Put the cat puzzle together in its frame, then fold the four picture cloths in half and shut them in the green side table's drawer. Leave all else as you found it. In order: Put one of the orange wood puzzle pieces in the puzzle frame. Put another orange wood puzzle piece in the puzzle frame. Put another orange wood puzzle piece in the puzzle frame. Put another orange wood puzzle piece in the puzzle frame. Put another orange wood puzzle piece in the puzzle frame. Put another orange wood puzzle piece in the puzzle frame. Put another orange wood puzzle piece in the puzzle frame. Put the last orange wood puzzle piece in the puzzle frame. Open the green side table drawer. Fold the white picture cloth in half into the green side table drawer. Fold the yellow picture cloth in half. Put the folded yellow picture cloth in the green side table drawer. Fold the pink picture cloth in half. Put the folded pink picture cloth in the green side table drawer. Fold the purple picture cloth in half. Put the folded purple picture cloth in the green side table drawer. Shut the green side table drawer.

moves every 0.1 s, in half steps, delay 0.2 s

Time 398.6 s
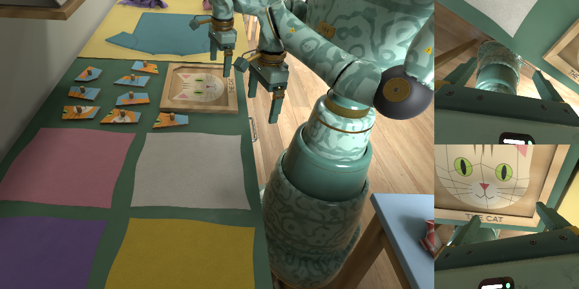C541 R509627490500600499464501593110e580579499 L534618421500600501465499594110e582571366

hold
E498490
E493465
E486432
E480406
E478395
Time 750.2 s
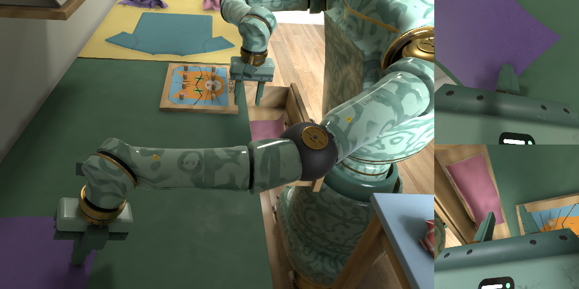C541 R529629441500600500400500497048e517582513 L445637324458590486584544530000e541585340

L529504508
L529504508
L529506508
L531504509
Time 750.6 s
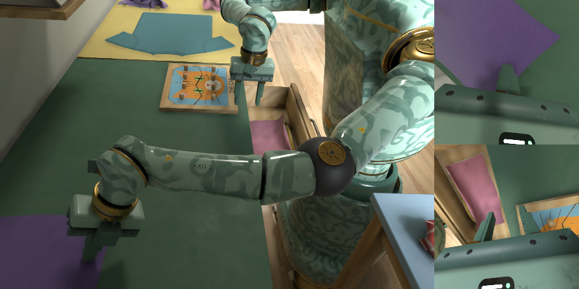C541 R529629441500600500400500497048e517582513 L450637326458589485584545530000e547587333

L531504509
L528506510
L526506510
L525504508
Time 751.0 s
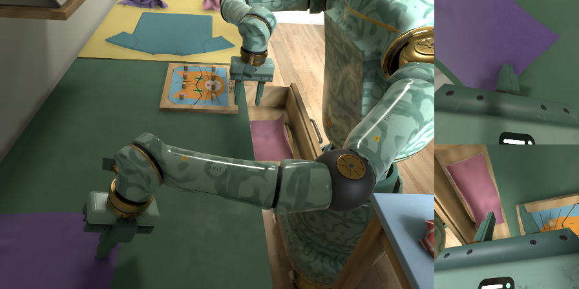C541 R529629441500600500400500497048e517582513 L457637328458589485584545530000e552588328

L519504506
hold
hold
hold
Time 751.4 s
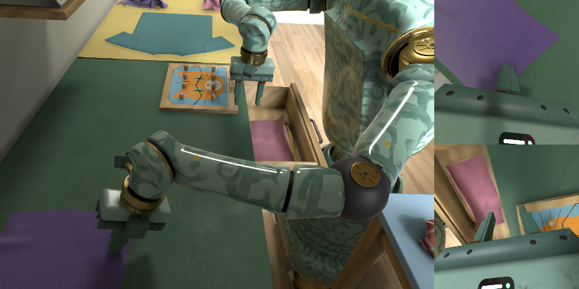C541 R529629441500600500400500497048e517582513 L460637329458589485584545530000e555588326

L508504502
L514504503
L521504507
L530504511
L534504512
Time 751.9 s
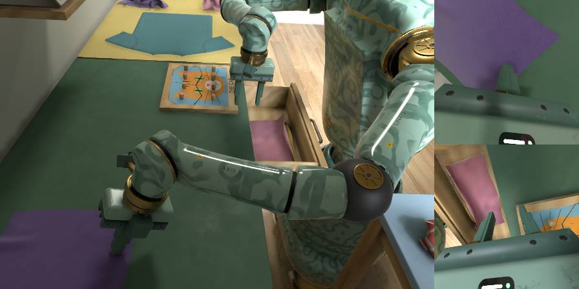C541 R529629441500600500400500497048e517582513 L462637330458590486584545530000e556588325

L537504510
L536504512
L534504512
L534504512
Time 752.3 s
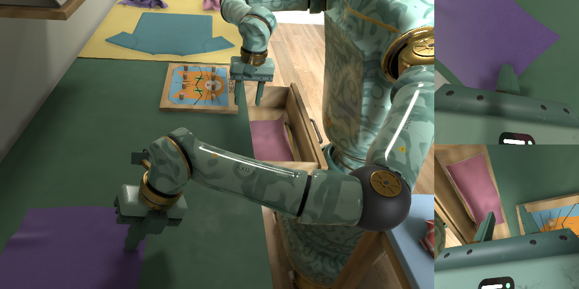C541 R529629441500600500400500497048e517582513 L468637332458589485584545530000e562588321

L536506512
L536506512
L536504512
L536504514
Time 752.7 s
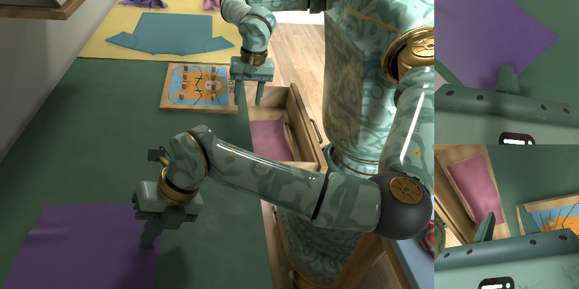C541 R529629441500600500400500497048e517582513 L475637335458589485584545530000e567587317

L536506512
L536504512
L536504512
L536504512
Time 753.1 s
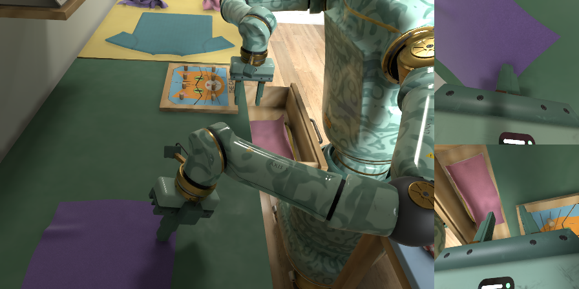C541 R529629441500600500400500497048e517582513 L483637338458589485584545530000e572586315

L536504512
L536504514
L536504514
L536504512
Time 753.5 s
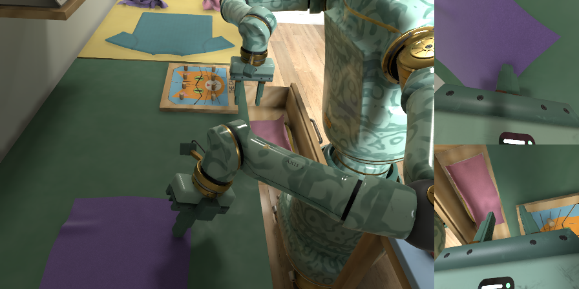C541 R529629441500600500400500497048e517582513 L490637340458589485584545530000e576585313

L536504512
L536504512
L536504514
L536504512
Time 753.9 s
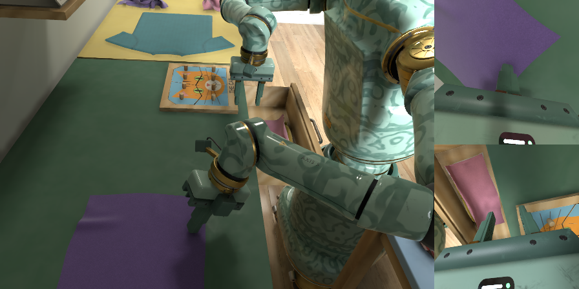C541 R529629441500600500400500497048e517582513 L496637342458589485584545530000e581583311

L536506512
L536506512
L538504514
L538506514
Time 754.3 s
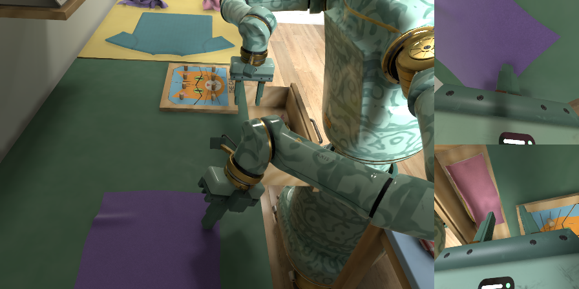C541 R529629441500600500400500497048e517582513 L503637345458589485584545530000e585582309

L536504512
L538504513
L536504512
L532504513
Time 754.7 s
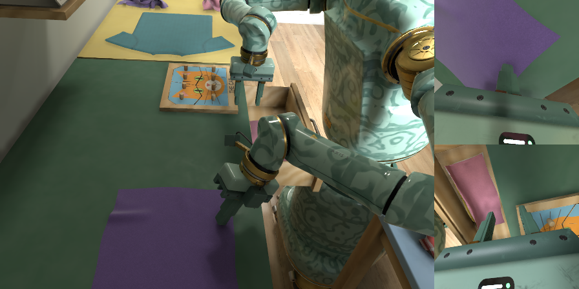C541 R529629441500600500400500497048e517582513 L511637348458589485584545530000e588580308

L526504510
L519504506
hold
hold
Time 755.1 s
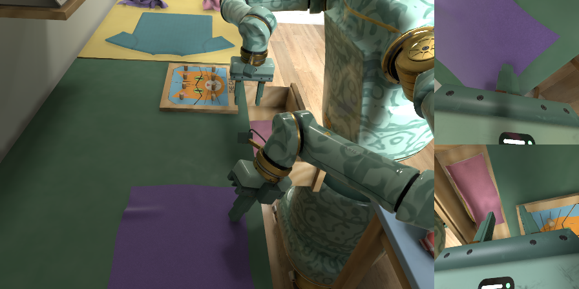C541 R529629441500600500400500497048e517582513 L516637350458589485584545530000e591579308

hold
L502492500500500500500
L502484502500500498500
L495476503501502494500
L486474507502504490514
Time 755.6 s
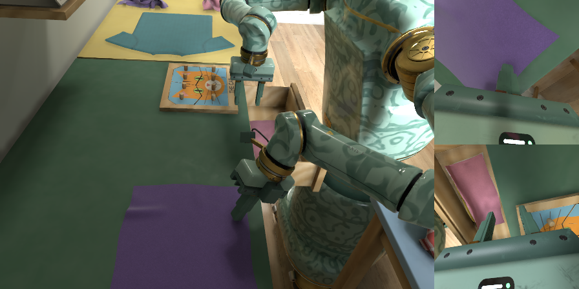C541 R529629441500600500400500497048e517582513 L516636350458590485585544530000e591578308

L477484511503508484508
L470492514504512480500
L469496518505514479500
L469496518505514479510
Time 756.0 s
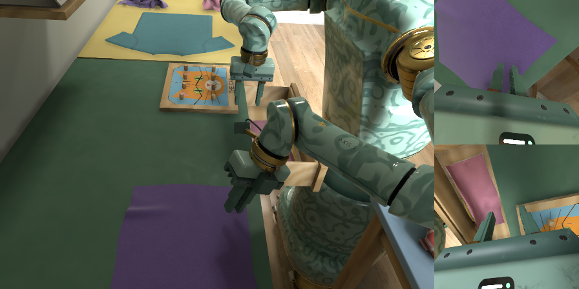C541 R529629441500600500400500497048e517582513 L512632352468594490591534526006e583580309

L469496518503514478500
L469496518502514480505
L470496516504512480500
L470500516504512480504
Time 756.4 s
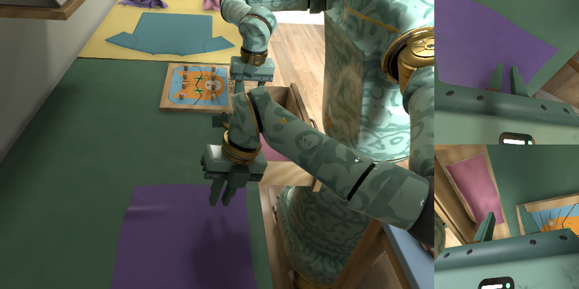C541 R529629441500600500400500497048e517581513 L505631356483599496597517516021e571583314

L468506514503514484500
L466510513503512486503
L471510510500510490500
L480508508499506494500
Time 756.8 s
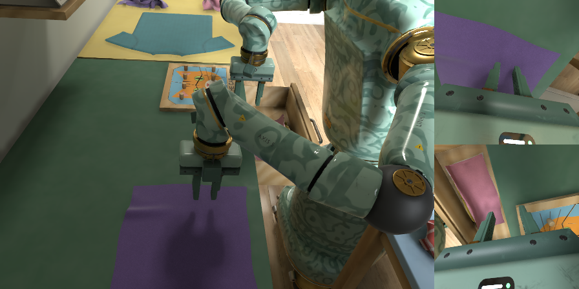C541 R529629441500600500400500497048e517582513 L498632359495600500600505507029e560584321

L491504504501504496500
hold
hold
hold
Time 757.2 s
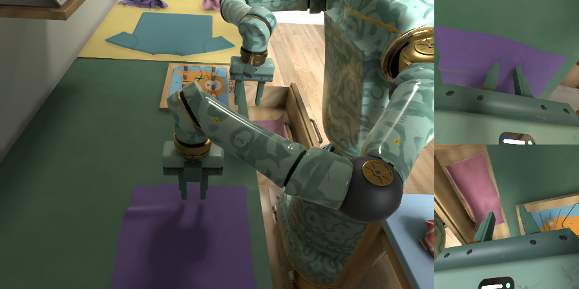C541 R529629441500600500400500497048e517582513 L494634360501600500600499503028e556585324

L500500502
L497504505
L495506511500500502500
L493506515
L493506515500500502500
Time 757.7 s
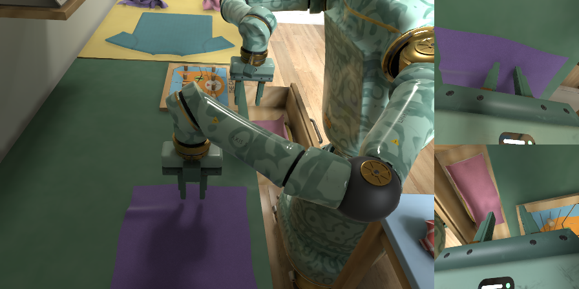C541 R529629441500600500400500497048e517582513 L493635361500600500600500503028e556586324

L493508515
L494506511
L496504507500498502500
hold
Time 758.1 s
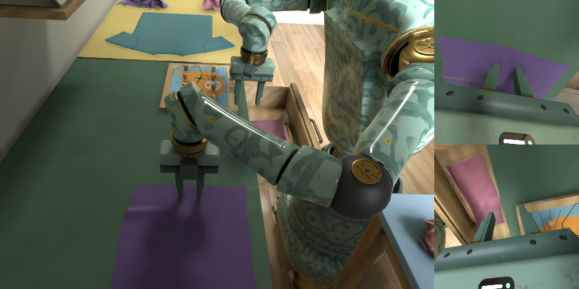C541 R529629441500600500400500497048e517582513 L492636364499600500600500503028e554587327

hold
hold
L500500500
L500502500
L500504502
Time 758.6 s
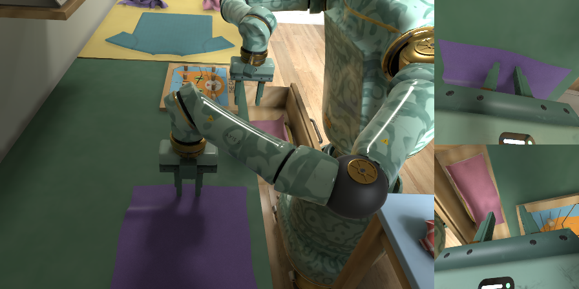C541 R529629441500600500400500497048e517582513 L491637365499600500600501504028e554587327

L502504500
L502504500
L502504500
L502504500
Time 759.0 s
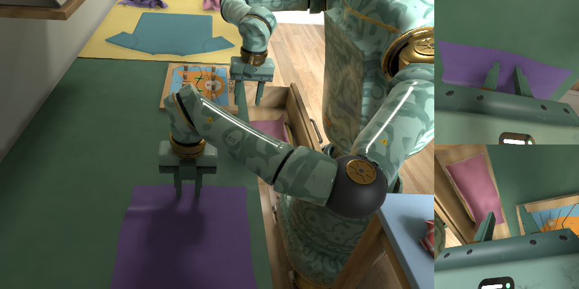C541 R529629441500600500400500497048e517582513 L491638365499600500600501504028e554588327

hold
L502506502
L501506506
L501504513
L502504519
L501504525
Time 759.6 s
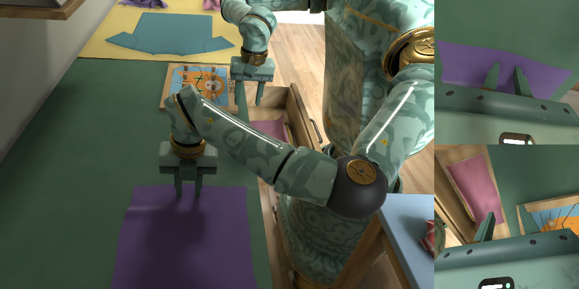C541 R529629441500600500400500497048e517582513 L491638365499600500600501504028e553588327

L501504531
L500504535
L500504537
L500504537
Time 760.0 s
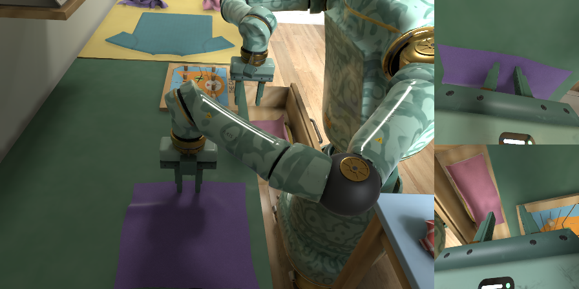C541 R529629441500600500400500497048e517582513 L491638370499600499600501504028e551588329

L502504535
L502504535
L502504537
L500504537
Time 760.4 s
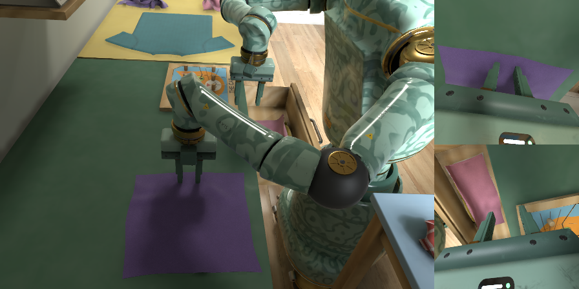C541 R529629441500600500400500497048e517582513 L491638378499600499600501504028e548588333

L501504535
L501504535
L502504535
L502504535
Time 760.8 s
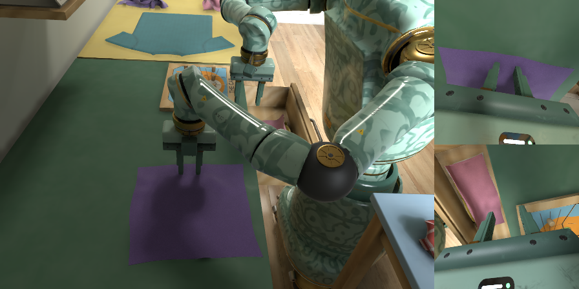C541 R529629441500600500400500497048e517582513 L491638385499600500600501504028e545588336

L501504535
L501504535
L502504535
L502504535
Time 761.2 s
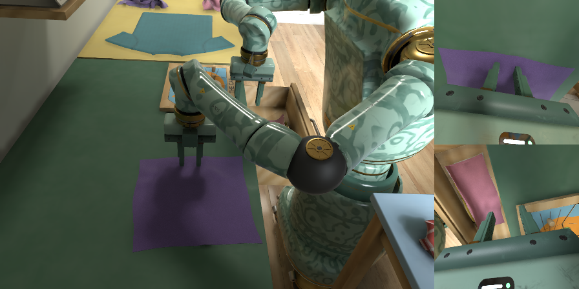C541 R529629441500600500400500497048e517582513 L491638391499600500600501504028e542588340

L501504535
L501504535
L501504535
L501504535
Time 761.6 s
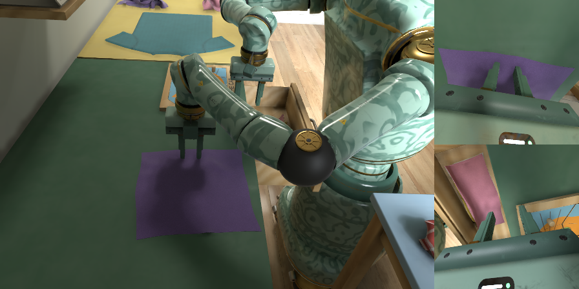C541 R529629441500600500400500497048e517582513 L491638398499600500600501504028e539588344

L502504535
L502504535
L501504535
L501502535
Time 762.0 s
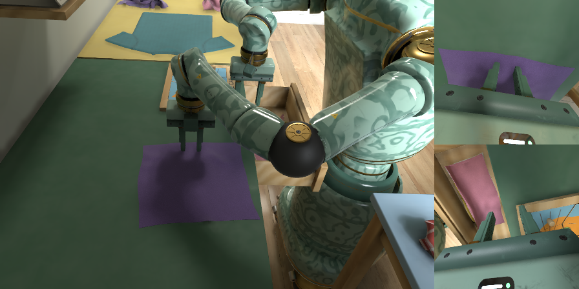C541 R529629441500600500400500497048e517582513 L491638404499600500600501504028e536588349

L501504535
L502504529
L503504525
L502504517
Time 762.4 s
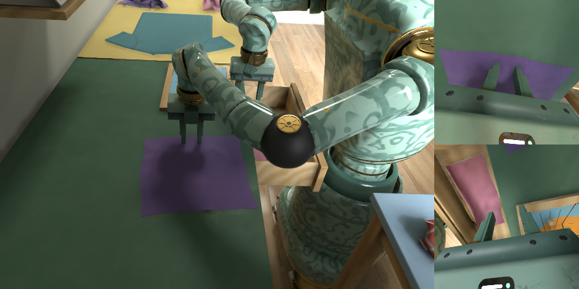C541 R529629441500600500400500497048e517582513 L490638411499600500600501504028e534588354

hold
hold
hold
R492500492 L502490502
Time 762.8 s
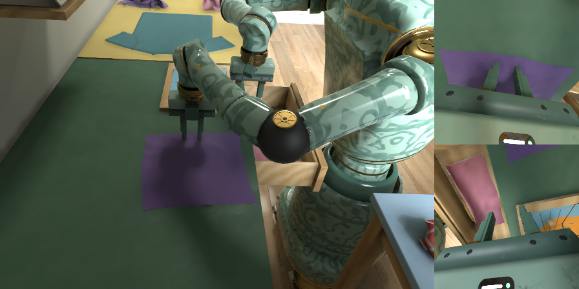C541 R529629441500600500400500497048e517582513 L490638413499600500600501504028e533588355

R479500483 L503478497500500500504
R467500472 L504476470
R459502462 L510484447500500500505
R456504460 L510488437
